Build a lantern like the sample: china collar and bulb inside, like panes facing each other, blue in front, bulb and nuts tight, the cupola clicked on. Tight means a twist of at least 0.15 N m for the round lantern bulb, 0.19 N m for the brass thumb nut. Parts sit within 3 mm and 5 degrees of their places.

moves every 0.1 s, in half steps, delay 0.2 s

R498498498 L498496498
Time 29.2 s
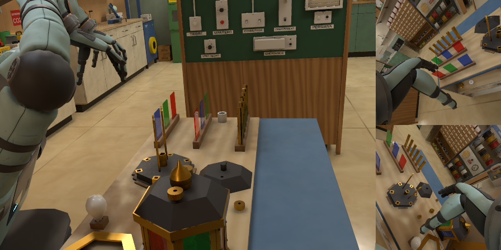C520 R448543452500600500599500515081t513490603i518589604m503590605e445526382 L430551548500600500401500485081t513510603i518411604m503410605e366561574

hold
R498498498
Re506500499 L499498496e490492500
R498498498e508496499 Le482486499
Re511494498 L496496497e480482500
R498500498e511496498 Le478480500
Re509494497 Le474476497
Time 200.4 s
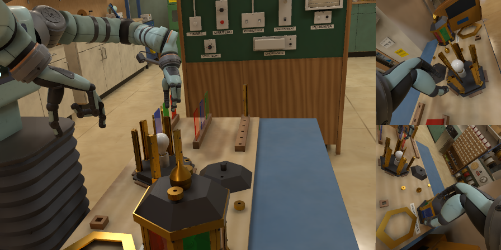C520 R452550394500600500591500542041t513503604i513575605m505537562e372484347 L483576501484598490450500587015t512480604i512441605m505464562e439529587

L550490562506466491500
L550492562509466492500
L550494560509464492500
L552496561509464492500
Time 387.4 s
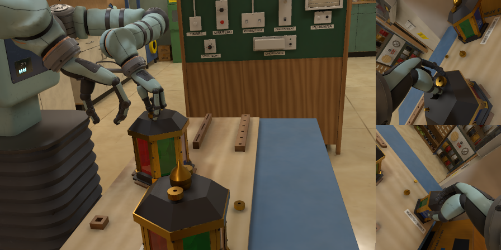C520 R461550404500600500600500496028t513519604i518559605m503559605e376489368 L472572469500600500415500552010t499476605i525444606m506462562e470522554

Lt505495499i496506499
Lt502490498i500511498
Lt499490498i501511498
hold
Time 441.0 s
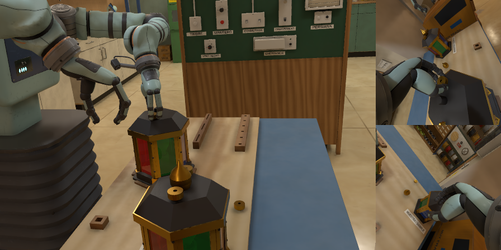C520 R461550404500600500600500496029t513518605i518561606m503558604e376488368 L473572469500600500464500593014t515477604i522450605m504452604e469526565

Rt500483497m501493476
Rm501498486
Rm500500493
hold
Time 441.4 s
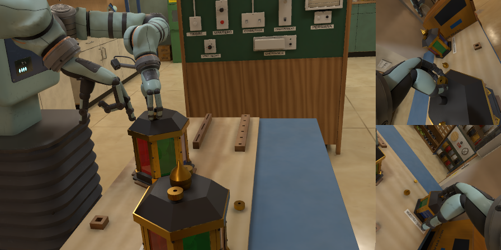C520 R461550404500600500600500496057t513493604i514586605m505537569e376488368 L473572469500600500464500593014t515477604i522450605m504452604e469526565

R503500504t500503501i499492501m500500499 Lt495482494i496511496m501506497
R518514509t500509501i499486501 Lt498496499i499503499m500501499
R536530518500502500500t500511501i500485501 Lt500501500i500499500m500499500
R554546527500504500500t500512500i500487500 Lt499501500i501499500m500499500
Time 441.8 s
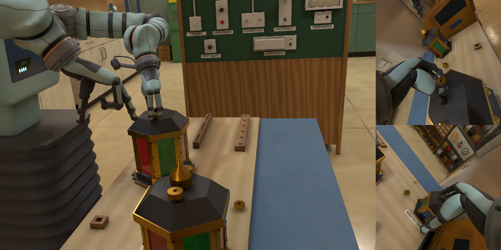C520 R462550405500600500600500496059t513490603i513586604m505537562e376488368 L473572469500600500464500593014t515477604i522449605m504452604e469526565

R566556531500506498500t500511500i500495500e602504525 L496490503t498502500i500499500m500498500
R571560532500506498500t500511500i500495500e605514530 L497472505t499502500i500498500m500497500
R571562532500506498500t500504500i500495500m500500499e602522535 L499454514t499506500i500492499m500491500
R571562534500506498500t500499500i500499500m500500499e598536537 L501444542500496500500t498506500i499490499m501488500
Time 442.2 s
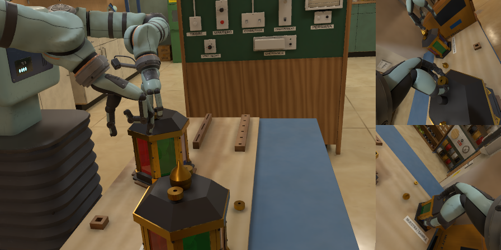C520 R473560409499600501600501493036t513504605i513569605m505536563e393488371 L473571469500600500464500593019t515480604i523447606m504450605e469526565

R573562534500506498500t500502500i500499500m500501500e593546540 L506446570500492500500t498503500i498493500m501491500
R573562536499506496500t500504500i500495500m500501500e585550544 L509456588500490500500t499500500m501496500
R573564536499506496500t500500499i500499500m500500501e578552549 L511468596500488500500t499499500
R571566532500506498500t500502500i500501500 L513474597500488502500i499500500
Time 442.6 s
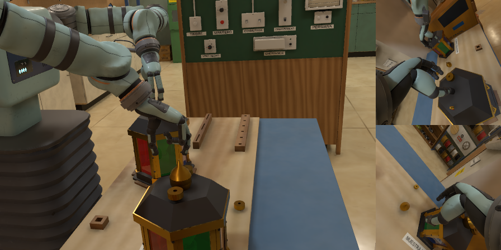C520 R489575416499600501599501489031t513508605i513567605m505537562e414495379 L474561477500600500462500592034t514485604i522438605m504438605e468518573

R570566530500506498500 L513478597502488502500
R570566530499506496500 L511480598502488502500m501500500
R568566529499504496500 L509484598500488502500
R564568527500504498500 L512484600500488500500
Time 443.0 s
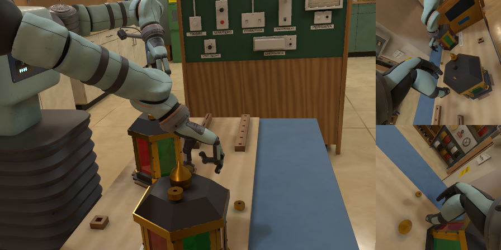C520 R506590423499600501599502484028t513511604i513566605m505537563e430507390 L477555498500600499454501589034t513484604i520437605m505438605e459512592

R551564523500504498500 L512486600502490500500
R531550515499504496500 L512488600502488502500
R513534506 L511490598502488502500
R504516499 L511490596502488500500
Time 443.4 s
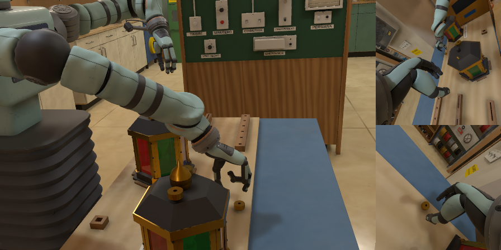C520 R519605429498600501598502482027t513512605i513566605m505537563e439522405 L480552519501600499447501585034t513484604i520438605m506438605e445507610

L511490594500488500500
L510492592500490500500
L508492582502490500500
L507494562502492502500
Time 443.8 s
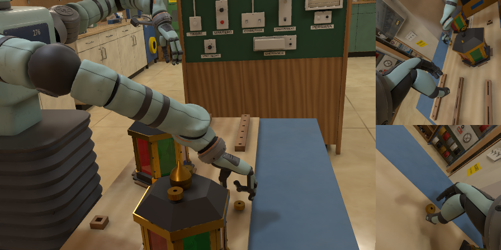C520 R522611429500600500598500480027t513512605i513566605m505537563e440527408 L483551541500600499439501579034t513484604i520438605m506438605e427500620

L505496540
L501496516502498500500
hold
hold
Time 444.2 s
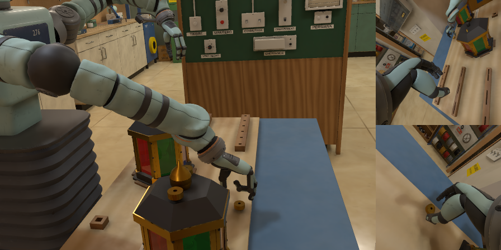C520 R522610430500600500598500480027t513512605i513566605m505537563e440527408 L485550555500600499435500576034t513484604i520438605m506438605e417496623

R496496499
hold
L497496496
L497496494
hold
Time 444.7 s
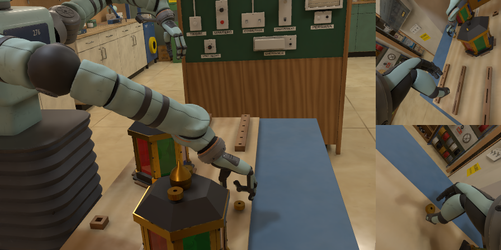C520 R521610429500600500598500480027t513512605i513566605m505537563e440527408 L485550555500600500435500576034t513484604i520438605m506438605e417495623

hold
R498498498
R498508498
R497518496
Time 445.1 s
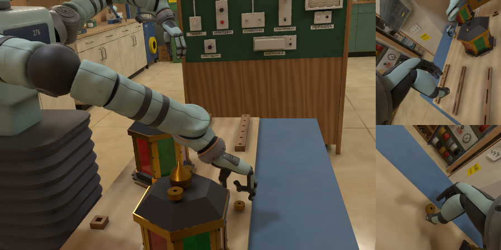C520 R522610429500600500598500480027t513512605i513566605m505537563e440527408 L485550555500600500435500576034t513484604i520438605m506438605e417496623

R497522496
R497520496
hold
hold
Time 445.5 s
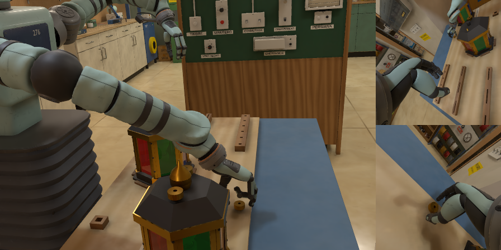C520 R522615429500600500598500481027t513512605i513566605m505537563e440530409 L485550555500600500435500576034t513484604i520438605m506438605e417496623

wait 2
R498498498
R497498496
R495498495
hold
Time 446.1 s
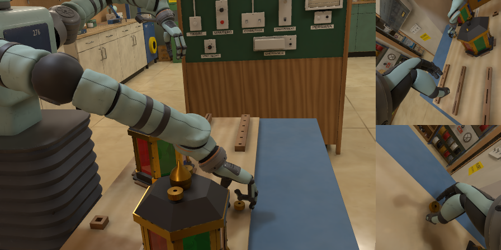C520 R522616429500600500598500480027t513512605i513566605m505537563e440532410 L485550555500600500435500576034t513484604i520438605m506438605e417496623

hold
hold
R498496502t500505500i500495500
R499496504
Rt500505500i500495500
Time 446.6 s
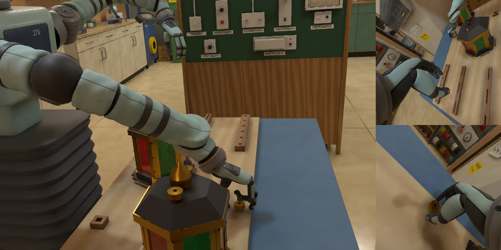C520 R522616428500600500598500480027t513512605i513566605m505537563e440532409 L485550555500600500435500576034t513484604i520438605m506438605e417496623

Rt500504500i500495500
Rt500504500i500495500
Rt500505500i500495500
Rt500505500i500495500
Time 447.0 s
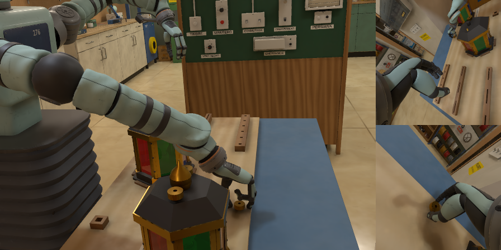C520 R522616429500600500598500480018t513518605i513560605m505537563e440532410 L485550555500600500435500576034t513484604i520438605m506438605e417496623

Rt500505500i500495500
Rt500502499i500498499
Rt500505498i501494498m500500498
Rt500508498i501492498m500500497
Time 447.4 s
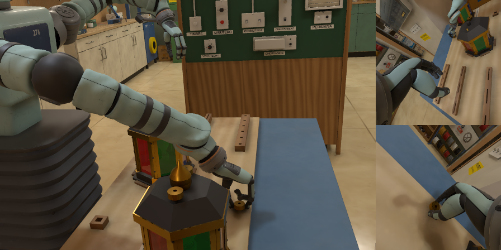C520 R522616429500600500598500480012t513522605i513556606m505537563e440532410 L485550555500600500435500576034t513484604i520438605m506438605e417496623

hold
Rm500500497
Rt500508498i501492498
R496492499m500500497
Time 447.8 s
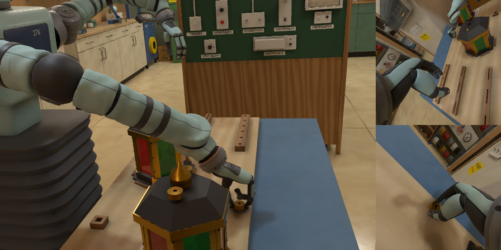C520 R522616429500600500598500480011t513522604i513555605m505537560e440532410 L485550555500600500435500576034t513484604i520438605m506438605e417496623

R496478499
R496458501
R494436503498500500500m500500497
R489422508
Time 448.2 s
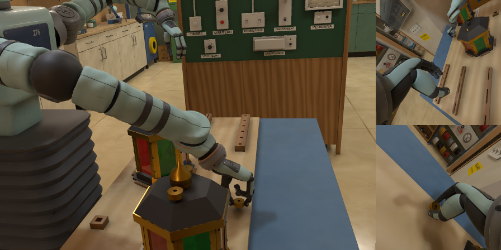C520 R522613429500600500598500480011t513523604i513555605m505537557e440530409 L485550555500600500435500576034t513484604i520438605m506438605e417496623

R480414522
R468414536m500501498
R458418548
R453426555
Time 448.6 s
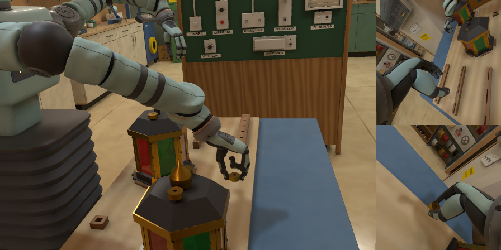C520 R519596433500600499598499480011t513523604i513555605m505537554e440517405 L485550555500600500435500576034t513484604i520438605m506438605e417496623

R452432559
R448436562
R444440565
R445444567
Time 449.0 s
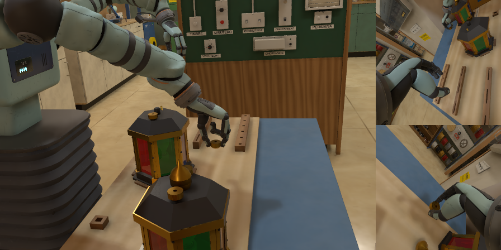C520 R509581445501600499598499480011t513523604i513555605m505538553e438503404 L485550555500600500435500576034t513484604i520438605m506438605e417496623

R443448569
R442452571
R442456571
R440460574
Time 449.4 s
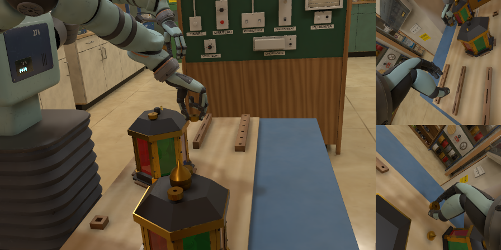C520 R498570460501600499598499480011t513523604i513555605m505538553e438492408 L485550555500600500435500576034t513484604i520438605m506438605e417496623

R438466576
R438474574
R441492569
R448512562
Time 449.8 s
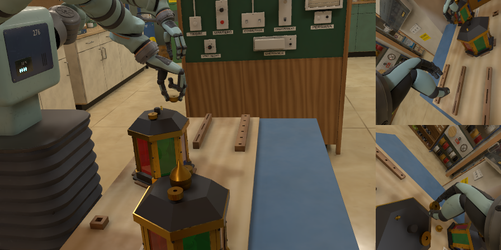C520 R485562476500600499598500480011t513523604i513555605m505538553e438484417 L485550555500600500435500576034t513484604i520438605m506438605e417496623

R468526538
R486532511
R496520499
hold
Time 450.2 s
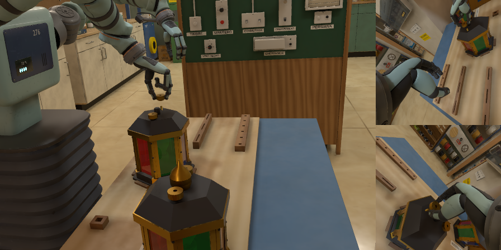C520 R476566488500600499598500480011t513523604i513555605m505538553e440484428 L485550555500600500435500576034t513484604i520438605m506438605e417496622

hold
hold
hold
R498498498
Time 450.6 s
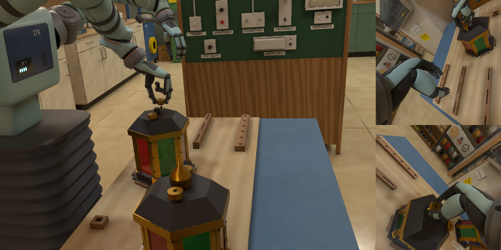C520 R476568487500600499598500480011t513523604i513555605m505538553e441485429 L485550555500600500435500576034t513484604i520438605m506438605e417496622

R497500496
R497504496
R498506498
R498506498
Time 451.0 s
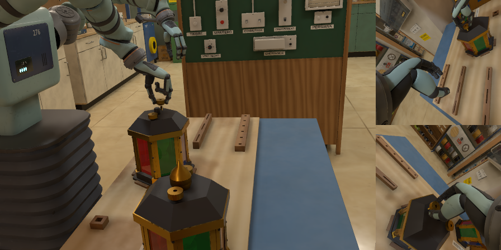C520 R476568487500600499598500480011t513523604i513555605m505538553e441486429 L485550555500600500435500576034t513484604i520438605m506438605e417496622

R498504498
R498504498
R498504498
R498502498
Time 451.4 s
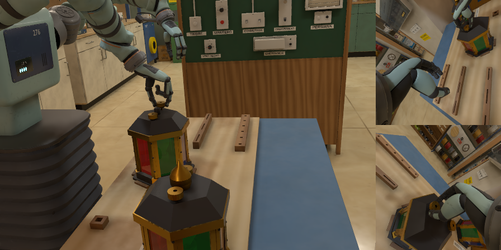C520 R476570487500600499598500481011t513523604i513555605m505538553e442487429 L485550555500600500435500576034t513484604i520438605m506438605e417496623

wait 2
Rt500503499i500497499m500500501
Rt500496500i500504500m500500502
Rt499495500i502504500
Rt494497500i507503500m500500502
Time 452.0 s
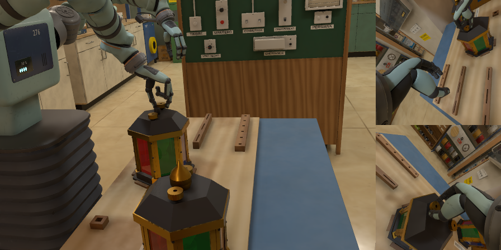C520 R476571487500600499598500480012t513522604i512556605m505538553e442487429 L485550555500600500435500576034t513484604i520438605m506438605e417496623

Rt488502500i511498500m500500502
Rt486506500i512495500
Rt490507500i508493500m500500502
Rt498508500i502493500
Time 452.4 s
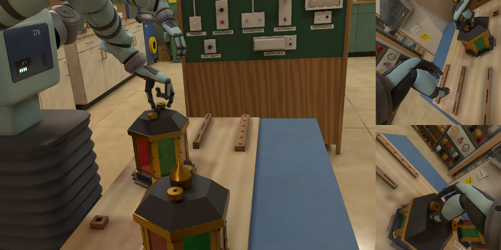C520 R476571487500600499598500481015t504520604i522558605m505538556e442488429 L485550555500600500435500576034t513484604i520438605m506438605e417496623

Rt505509500i497491499
Rt508509499i495491498
Rt508505500i496494498
Ri496495498m500500501
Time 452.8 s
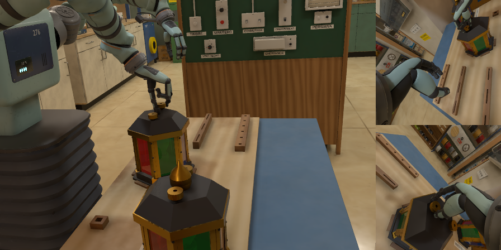C520 R476571487500600499598500480003t500528604i525549605m505538557e442487429 L485550555500600500435500576034t513484604i520438605m506438605e417496623

Rt507503499i495496498
Rt508504499i494496498
Rt509504499i494496498
Rt510505498i494495498
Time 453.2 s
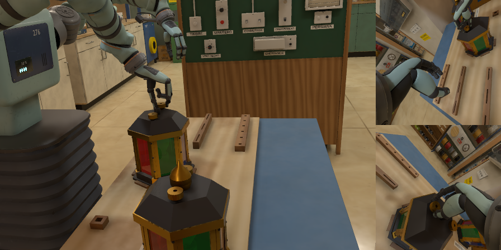C520 R476571487500600499598500481005t502527604i522551606m505538558e442487429 L485550555500600500435500576034t513484604i520438605m506438605e417496622

Rt510506498i495494498
Rt509507498i496493498
hold
Rt504499500i498502500
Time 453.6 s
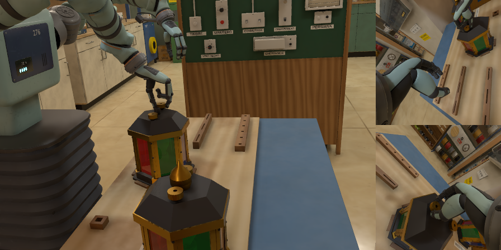C520 R476571487500600499598500481010t509523604i515554606m505538558e442488429 L485550555500600500435500576034t513484604i520438605m506438605e417496623

Rt503496500i499505500
Rt502495500
Rt497497500i503503500
Rt489500500i509500500
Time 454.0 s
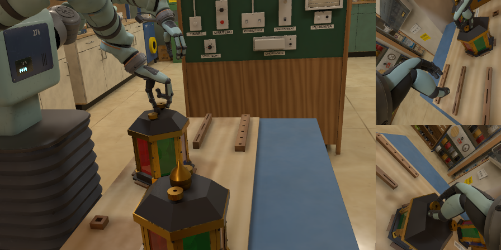C520 R476571487500600499598500481014t514521605i513557606m505538558e442487429 L485550555500600500435500576034t513484604i520438605m506438605e417496622

Rt485505500i513496500
Rt486507499i512493499
Rt494508499i505492499
Rt502509500i499492499
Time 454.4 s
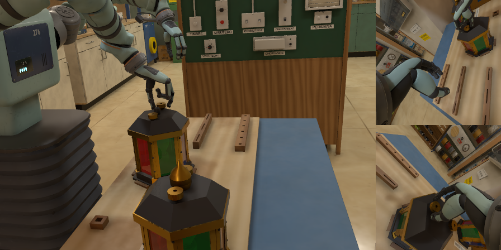C520 R476571487500600499598500481014t502521605i524557606m505538558e442487429 L485550555500600500435500576034t513484604i520438605m506438605e417496622

Rt507509500i495491499
Rt508506500i495493499
hold
R498498498t507504499i496496498
